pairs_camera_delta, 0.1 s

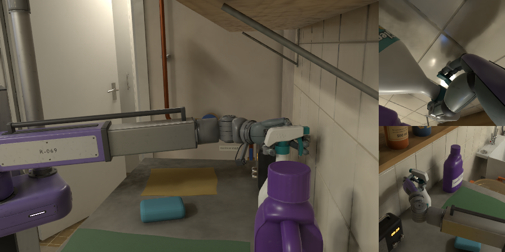R 230 54 761, 1 23 -97, 99 -13 -2, 59, tips 15 9 122, 24 82 123, 6 84 123, -9 32 79, -19 32 71. Camera 452, -4 -97 -23

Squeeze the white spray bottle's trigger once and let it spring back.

position x=-5 y=+1 z=+0 rotation rx=+0.2 ry=-0.5 rz=+2.0 grip=-38 thumb thumb_x=+2 thumb_y=+33 thumb_z=-8 index index_x=-1 index_y=-16 index_z=-1 middle middle_x=+0 middle_y=-18 middle_z=-5 ring ring_x=+0 ring_y=-1 ring_z=-4 little little_x=+2 little_y=+0 little_z=-3
